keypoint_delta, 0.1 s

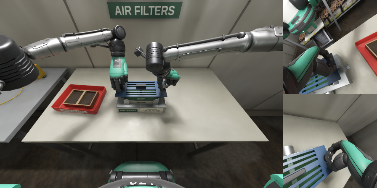R 110 333 333, 0 100 1, 78 -1 62, 21, tips 9 28 124, 24 66 125, 6 63 124, -10 43 56, -22 41 51. L -114 332 333, -1 100 0, -5 0 100, 19, tips 23 -30 124, 23 -62 124, 6 -66 125, -10 -42 56, -22 -42 51. Base. Head 0 41. Camera 1273, 0 76 65, 100 0 0

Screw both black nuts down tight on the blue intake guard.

R499499503509500509490501487t513512497i498494498m500498499r500500500l501499501 L504499500502500484496501519t488484494i500504499m499510497r500500500l501501500 B500500500
